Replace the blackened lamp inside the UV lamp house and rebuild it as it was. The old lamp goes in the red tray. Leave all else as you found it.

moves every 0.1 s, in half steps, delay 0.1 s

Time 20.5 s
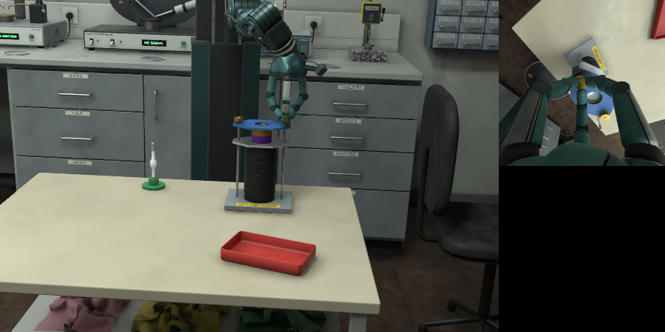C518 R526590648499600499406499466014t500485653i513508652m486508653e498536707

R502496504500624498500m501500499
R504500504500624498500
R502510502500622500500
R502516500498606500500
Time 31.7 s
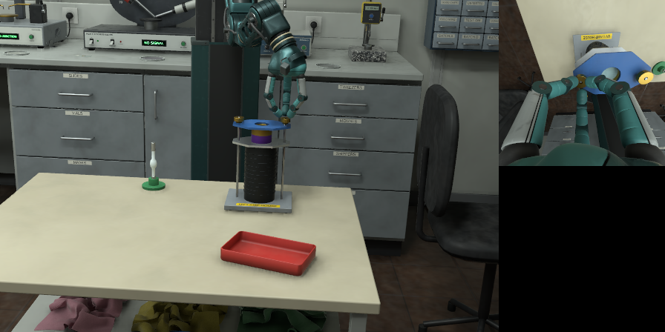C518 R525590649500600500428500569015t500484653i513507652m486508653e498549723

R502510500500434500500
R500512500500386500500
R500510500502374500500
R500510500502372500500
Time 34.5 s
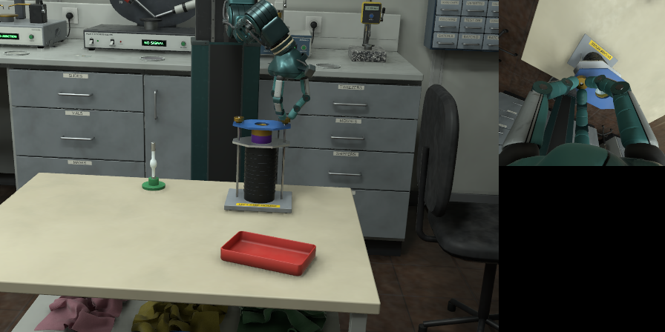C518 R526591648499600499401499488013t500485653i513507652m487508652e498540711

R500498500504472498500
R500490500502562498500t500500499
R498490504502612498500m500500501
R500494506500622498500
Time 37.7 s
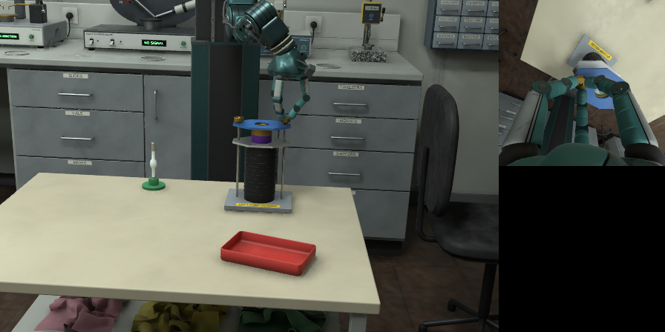C518 R525590648499600498401498487013t500484653i512507652m487508652e498540711

R502506500504424498500
R502506502504468498500i503502502
Rt500502499
hold
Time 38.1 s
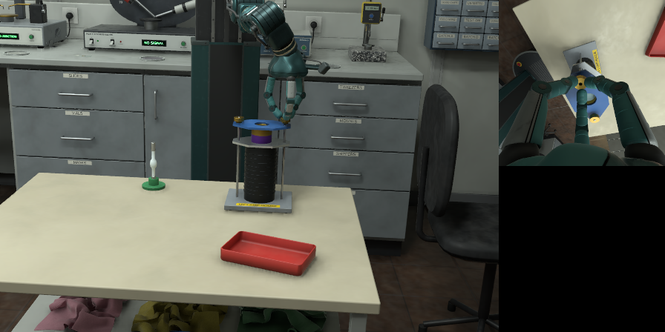C518 R526590648499600499422499437013t500484653i512507652m487508652e500530702

R502504502502506498500t500502499
R502498502502548500500i504502502
R500492500500592500500
R500490502500616498500i501500500
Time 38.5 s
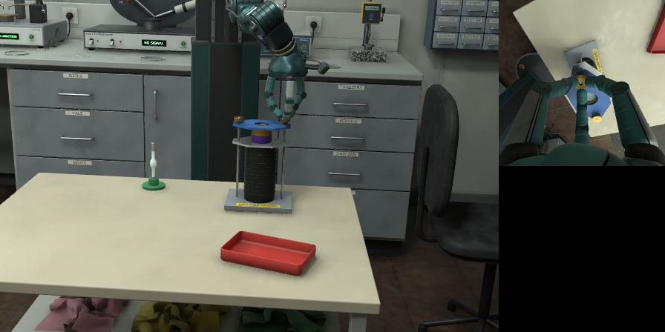C518 R526590648499600500415499448014t500485652i514508653m487508652e500533704

R500494504500622498500i498499499
R500498504500624498500t500499501
R502500502500624498500
R504508502500622500500
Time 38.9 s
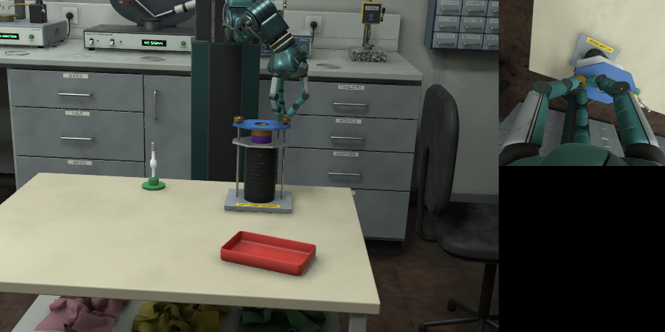C518 R525589648499600500405499531014t500486652i514508653m487508652e497545717

R504516500498606500500
R502516500498524500500
R500512502500434500500
R500512500502386500500
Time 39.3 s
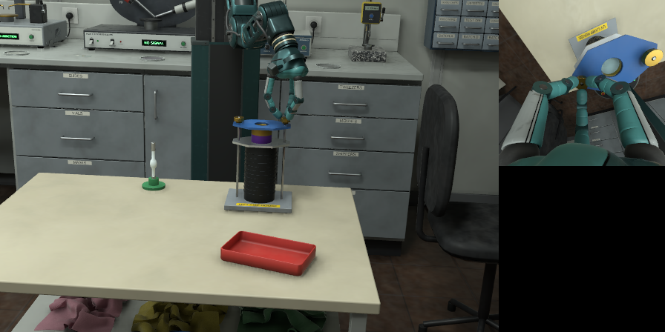C518 R526590648500600499441500580014t500485653i514508653m487508652e499550724

R500510498502374500500
R500510498502372500500
R500510500502372500500
R500508500502372500500t500500499
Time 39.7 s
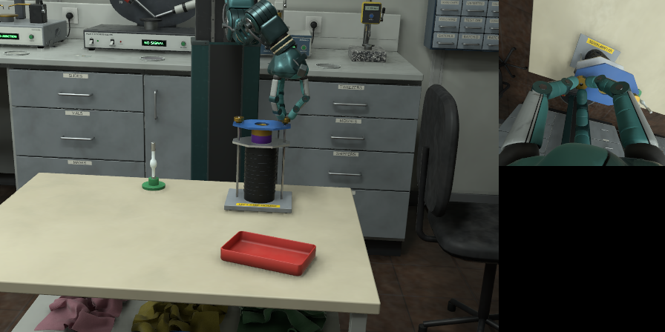C518 R526590648499600499400499510014t500485653i513508652m487508652e498543715

R500506500504382498500
R500506500504424498500m500500501
R502504502504468498500
Rt500501500
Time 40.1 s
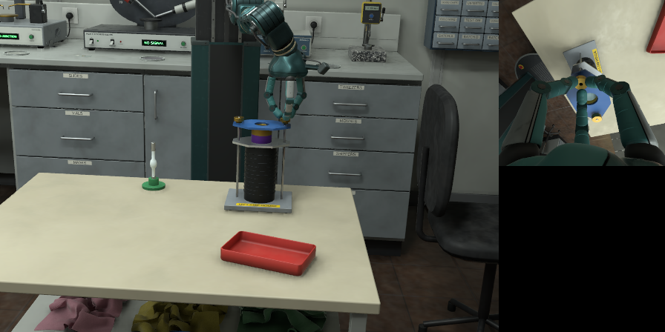C518 R526590648499600499421499439014t500484652i513507652m487508652e500531703

hold
R502504502502504498500t500498500i503502499m497502500
R500498502502538498500t500491500i509505499m491505500
R500490502500574498500t500487500i512507500m487507500
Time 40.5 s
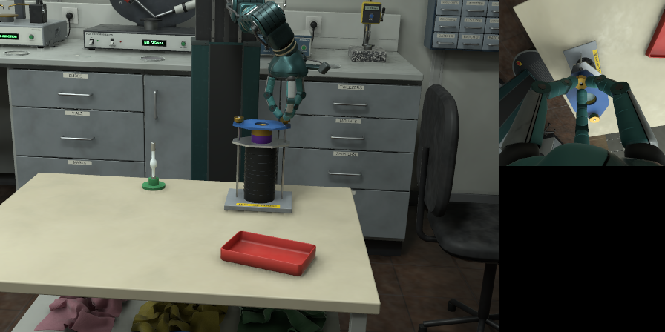C518 R526590648499600499422499438015t500484652i514508652m487508653e500530702

R500490502500594498500t500490500i508505500m491505500
R500494504500598498500t500497500i503502501m497502500
R500498504500598500500t500501500
R502500502500598500500m501499500
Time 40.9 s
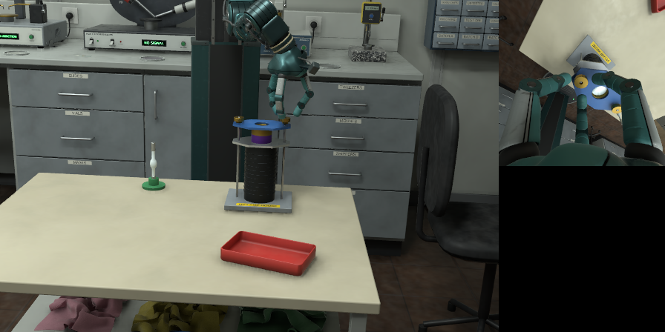C518 R526589648500600500400500494039t500472652i524514652m476514652e497541712

R502500500500598500500
R502502500500598500500
R502502500500598500500
R500506502500592500500i499500500
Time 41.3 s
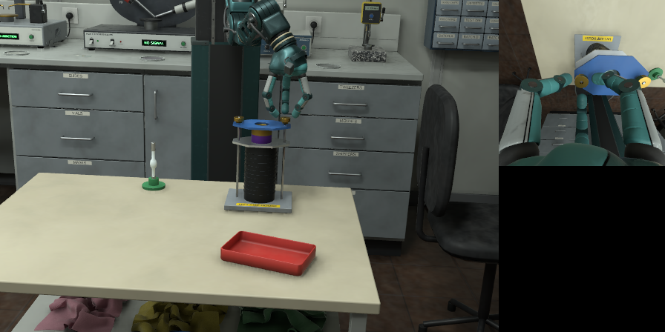C518 R526589648499600500421499561037t500473652i523514653m477513652e498548721

R500510502498558500500
R502514500498522500500
R500514500
R500514500
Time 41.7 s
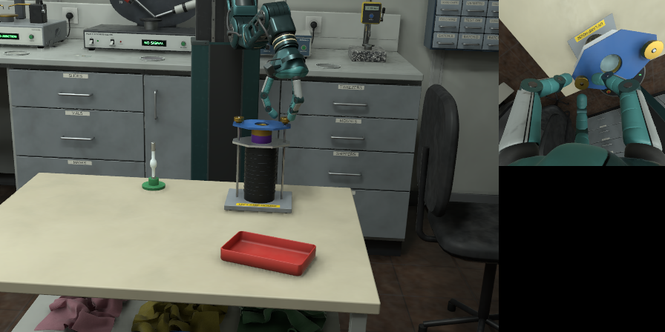C518 R526591648500600499454501589036t500473652i523513653m477513652e500550726

hold
hold
hold
R500502502t500504500i495497500m504498500
hold
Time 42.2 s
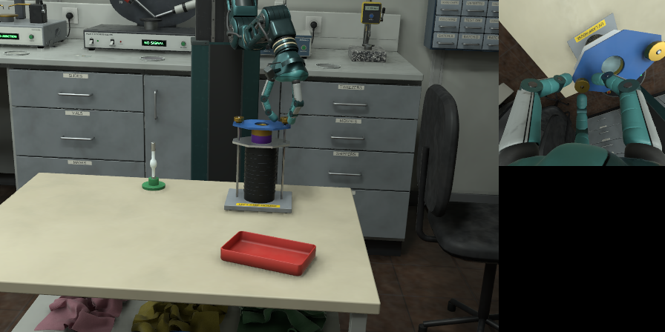C518 R526592648500600500454500589036t500473652i523513653m477513652e500550726

R500502500t500504500i495497500m504497500
Rt500504500i495497500m504497500
Rt500504500i495497500m504497500
Rt500504501i495497500m504497500
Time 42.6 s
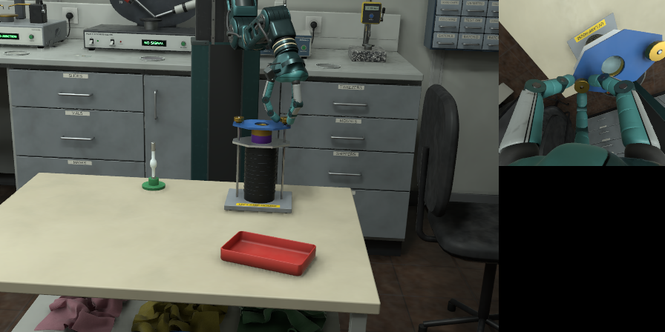C518 R526593648500600500454500589025t500479652i517510653m482511653e500550726

Rt500504500i500500499m500500499
R500502500t500503499i494497497m505497498
Rt500508495i486492492m513493493
Rt500513492i480488488m519489489
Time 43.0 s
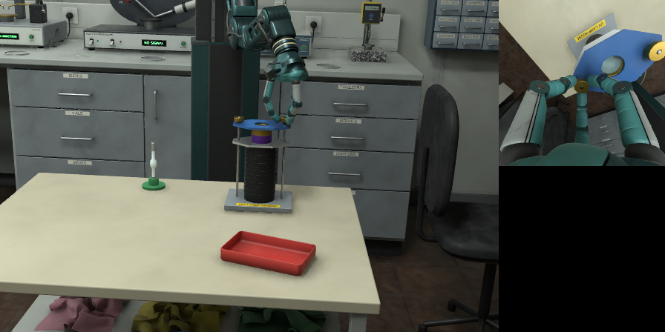C518 R526593648500600500454500589021t500481653i516509653m482510653e500550726

R500500500502492500500t500514493i480488488m520489489
R500500500502452500500
R500498500500406500500m518490490
R500498500500384498500
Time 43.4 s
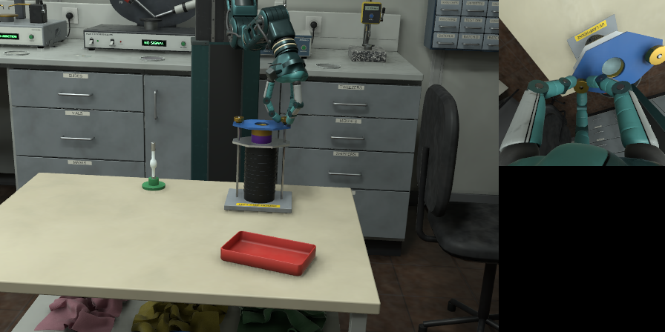C518 R526593649499600501442499582018t500482652i514508652m485509652e499550725

R500498498500378498500t500514493
R500498498500378498500
R502498500500386498500
R502498500500428498500
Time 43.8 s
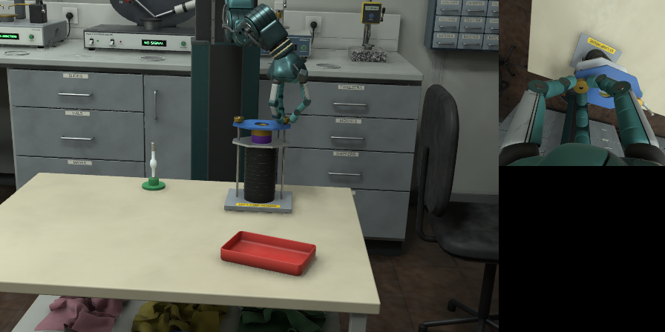C518 R526593648500600500400500509018t500482652i514508652m485509652e497543715

R500498500500472498500
hold
hold
R502496500
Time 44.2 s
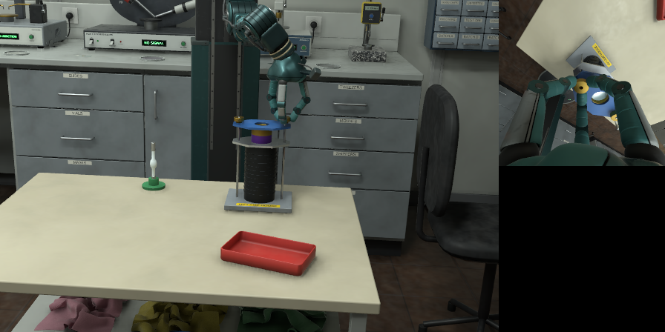C518 R526593648501600500403501477018t500482652i514508652m485509652e498538709

R502492500500500502500
hold
hold
hold
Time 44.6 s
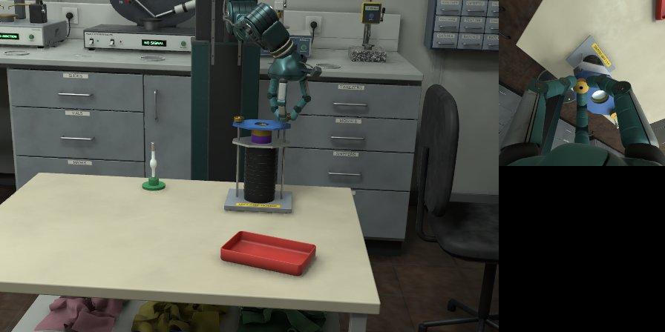C518 R526592648500600500403500477018t500482652i514508652m485509652e498538709

R500478500
R498458502500502500500
R486460503500506500500
R469476508500514500500i482488489
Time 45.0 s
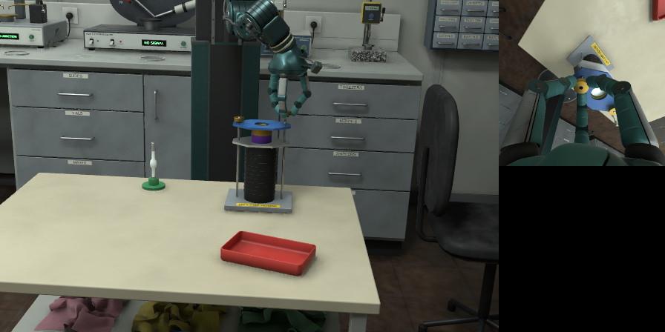C518 R526587648500600500403500477018t500482652i514508652m485509652e498538709

R437490513500528500500
R410498517502540500500
R394500520502546500500
R392502519500548500500
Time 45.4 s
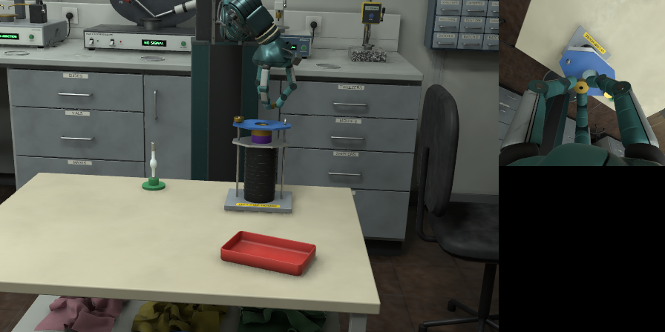C518 R514584651500600500400500496018t500482652i514508652m485509652e492543714

R394506522500550500500
R396512520500550500500i482488489m517489490
R398522520500548502500t500515493i482488489m517489490
R398532518500546502500i482488489m517489490
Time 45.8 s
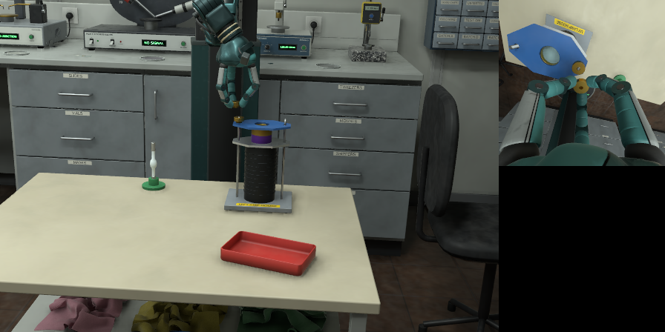C518 R491586655501600500405501531018t500482652i514508652m485509652e482549722

R400540518500546502500i482488489m517489490
R402544518500546500500i482488489m517489490
R406546519502546500500i482488489m517489490
R406546519500546502500i482488489m517489490
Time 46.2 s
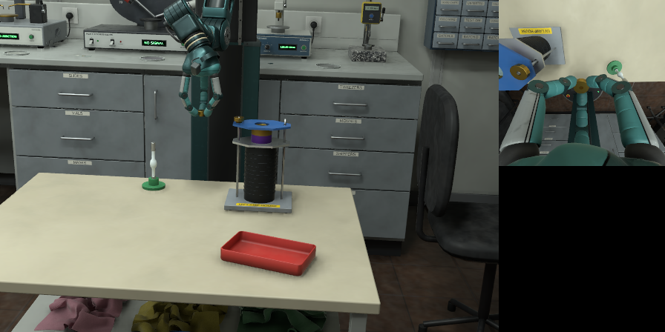C518 R470593659501600500421501561018t500482652i514508652m485509652e476553730

R404548518500548502500i482488489m517489490
R404548518500548502500i482488489m517489490
R404548518500548502500i482488489m517489490
R406548519500548502500i483488489m517489490
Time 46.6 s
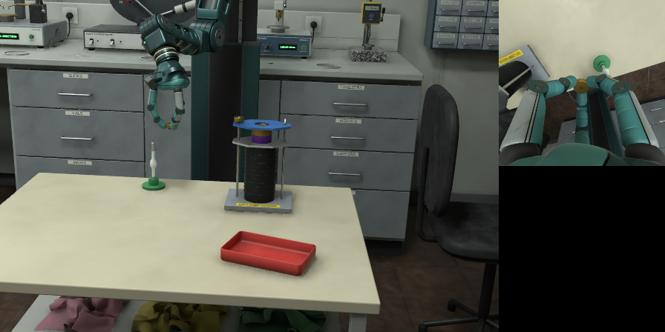C518 R450603663501600500447500585018t500482652i514508652m485509652e471554735

R406546519500548502500i483488489m517489490
R406546517500546502500i483488489m517489490
R404546516500546502500i483488489m517489490
R404546516500548502500i483488489m517489490
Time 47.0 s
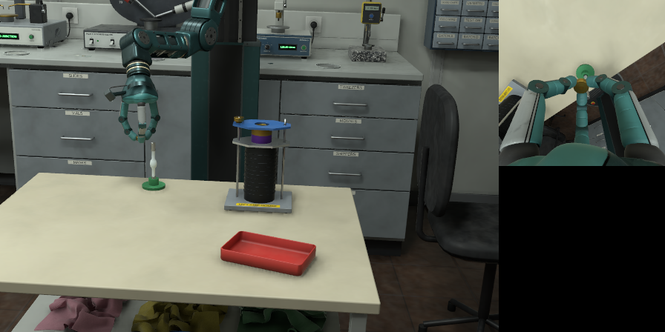C518 R430614667501600501479499598018t500482652i514508652m485509652e465553737

R404546518500548502500i483488489m517489490
R406546519500546502500i483488489m517489490
R417540515498540502500i483487490m517489491
R433532511498534502500i483487490m516489491
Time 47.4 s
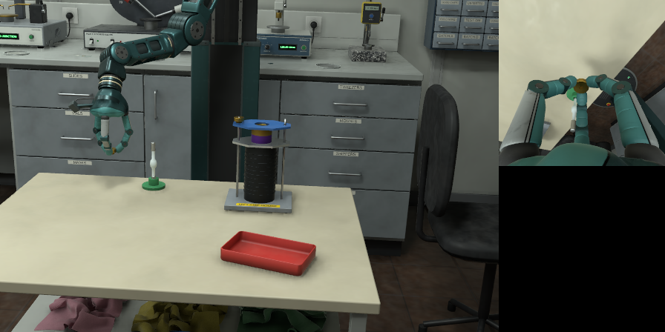C518 R410624670501600501513499599018t500482652i514508652m485509652e456548734

R461518505500520502500i483487489m517489490
R486506501i483487490m517489490
Ri483487490m517489490
Ri483487489m517489490
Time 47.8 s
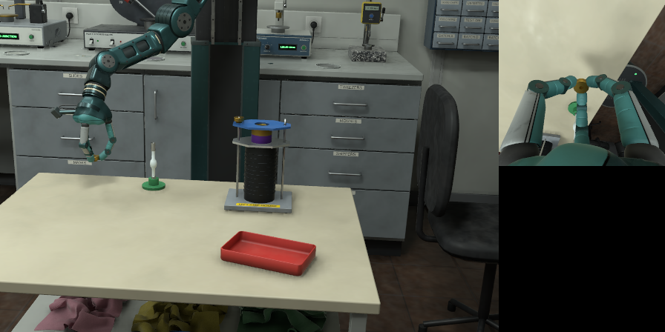C518 R401628672500600500529499596018t500482652i514508652m484509652e449543731

Ri483487489m517489490
Ri483487489m517488490
R502504500i483487489m517488490
R502518500i483487489m517488490e500518500
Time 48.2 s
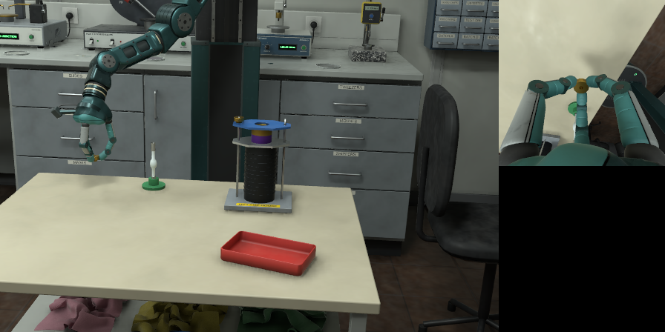C518 R401628672500600500529500596018t500482652i514508653m484509652e449543731

R500534500i483487489m517488490e500534500
R500546500i483487489m517488490e496542498
R498550498i483487489m517488490e494536494
R500548498i483487489m517488490e496538496
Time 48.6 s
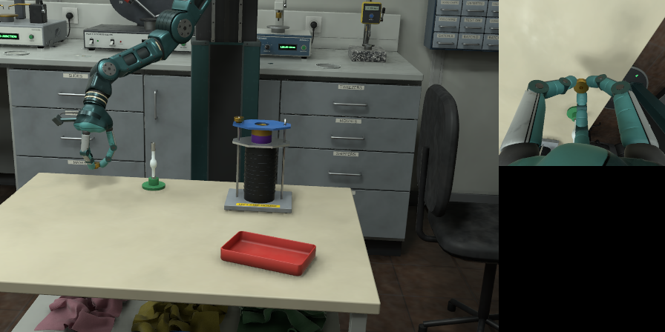C518 R401635672500600500529500596018t500482652i514508653m485509652e449549730

R500540500i483487489m517488490e502546502
R500524500i483487489m517488490e507548509
Ri483487489m517488490
Ri483487489m517488490
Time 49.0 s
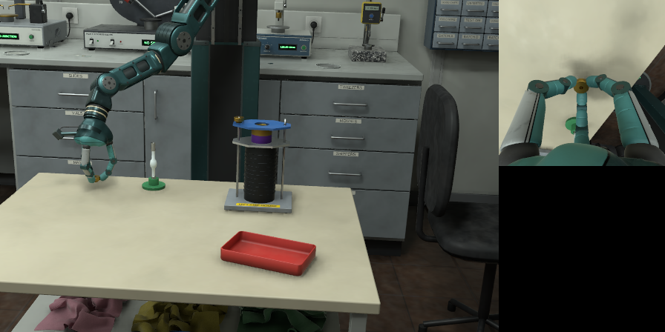C518 R401643672500600500529500596018t500482652i514508653m485509652e449558730

Ri483487489m517488490
Ri483487489m517488490
Ri483487489m517488490
R500498500t500515492i483487489m516488490
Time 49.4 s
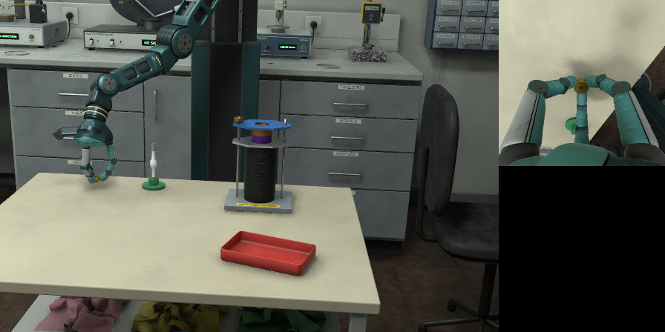C518 R401643672500600500529500596018t500482652i514508653m485509652e449558731

R502490500i483487489m516488490
R502496502i483487489m516488490
R502516502i483487489m517488490
R502532500i483487489m517488490
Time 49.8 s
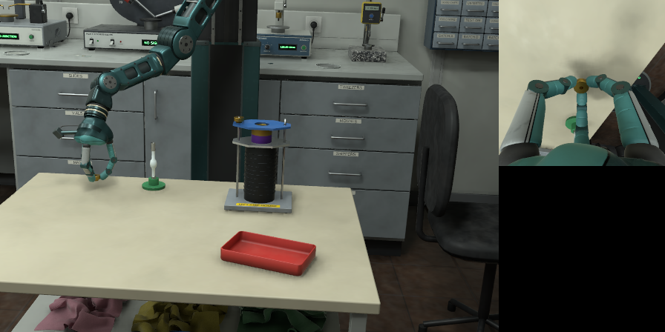C518 R401643672500600500529500596018t500482651i514508653m484509652e450559731

R500530498i483487489m517488490
R498520500i483486489m516488490
Ri483486489m516488490
R500502502i484487489m517488490
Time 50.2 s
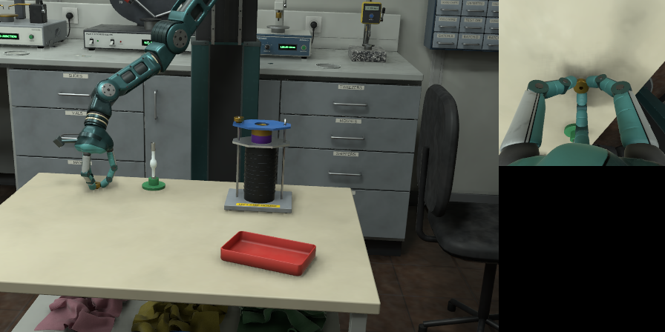C518 R401648672500600500529500596018t500482651i514508652m484509652e446555728

Rt500515493i484487490m517488490
Ri484487490m516488490
Rt500508496i491492495m509493495
Rt500501500i499499500m501499500
R502500500t500499500i501500500m499500500
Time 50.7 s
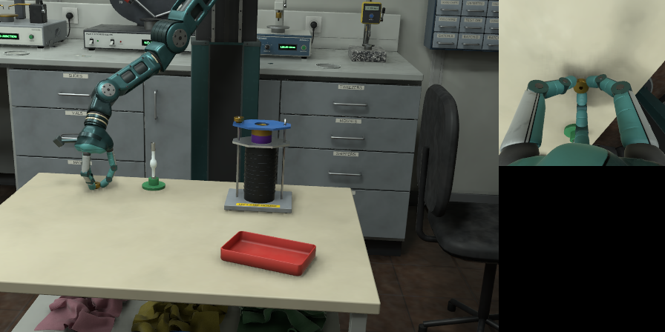C518 R401648672500600500529500596019t500481652i514508652m484509652e446554727

Rt500499500i501501500m499501500
Rt500498499i501501499m499501499
Rt500498500i502501500m498501500
Rt500494500i508504500m495503500
Ri509505500m495503500
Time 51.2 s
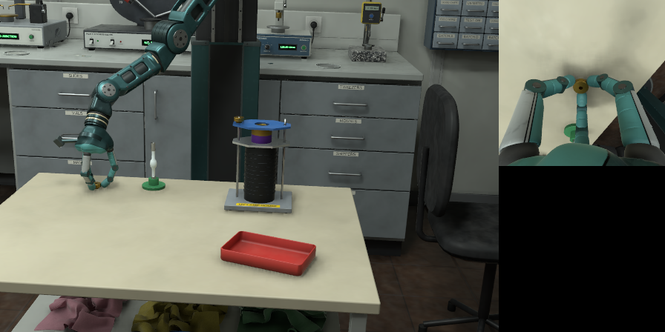C518 R401648672500600500529500596024t500478652i516509652m482510652e446555728

R500488500t500497500i509505500m495503500
R500466500i503502500m498501500
R500452500i499500500
R500448502
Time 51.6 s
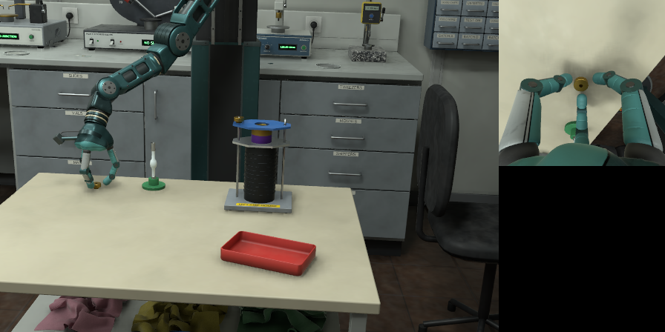C518 R401645672500600500529500596038t500474652i525514652m477513652e449558730

R500462502
R500482500
hold
hold
